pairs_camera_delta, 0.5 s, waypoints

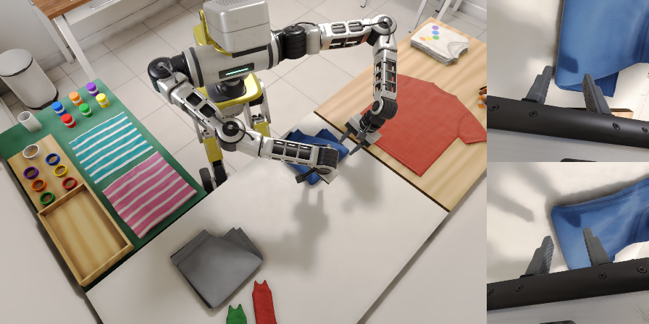R 261 37 1136, 9 22 97, -70 -68 22, 46. L 380 -57 1182, -32 54 78, -62 -74 25, 46. Base. Camera 1061, -3 -51 -86

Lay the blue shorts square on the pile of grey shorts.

R: position x=+4 y=+10 z=+9 rotation rx=+3.8 ry=+3.7 rz=-2.4 grip=-5 | L: position x=-3 y=+12 z=+23 grip=-5 | base forward=+0 left=+0 turn_left=+0.0
